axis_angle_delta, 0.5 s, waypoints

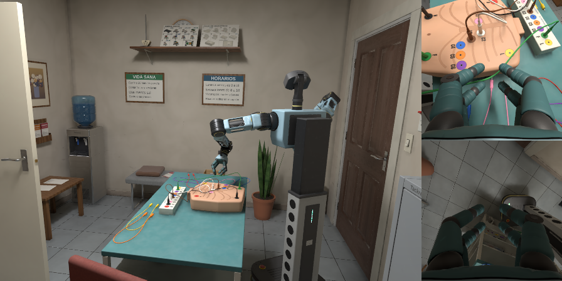R 373 -321 191, -2 -10 -99, -100 0 2, 24, tips 18 -20 131, 19 20 131, -19 20 131, -19 -20 131. L 262 443 135, -48 50 -73, 71 70 1, 23, tips 19 19 131, 19 -20 131, -19 -20 131, -19 20 131. Base. Camera -1341 1139 693, 91 -36 -19, -37 -93 2

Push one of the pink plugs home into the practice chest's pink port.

right position: -0.1 0.0 0.0; rotation: 0.39 0.92 -0.03 0.1; gripper: 2.3; index: 0.0 0.0 0.0; middle: 0.0 0.0 0.0; ring: 0.0 0.0 0.0
left position: 0.9 -0.8 -6.5; rotation: 0.68 0.72 -0.14 14.5; gripper: 2.3; thumb: 0.0 0.1 0.1; index: 0.0 0.0 0.0; middle: 0.0 0.0 0.0; ring: 0.0 0.0 0.0
base: 0.0 0.0 0.0
